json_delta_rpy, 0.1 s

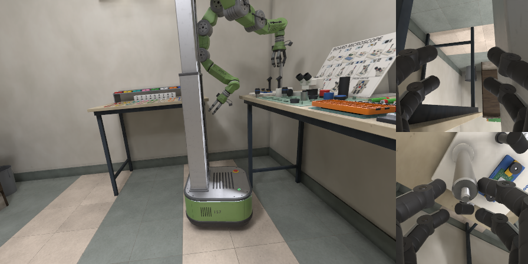R 477 231 1021, 0 0 -100, -71 -70 0, 30, tips 18 -23 147, 18 23 146, -18 22 146, -18 -22 146. L -11 205 731, -67 7 -74, -11 -99 0, 50, tips 18 33 147, 18 -33 147, -18 -33 147, -18 33 147. Base. Camera 47 -1208 943, -13 96 -26, 99 11 -8

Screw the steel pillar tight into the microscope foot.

{"right": {"position": {"x": 0.1, "y": 0.1, "z": 0.4}, "rotation": {"roll": 0.0, "pitch": 0.0, "yaw": 0.2}}, "left": {"grip": 0.40}}
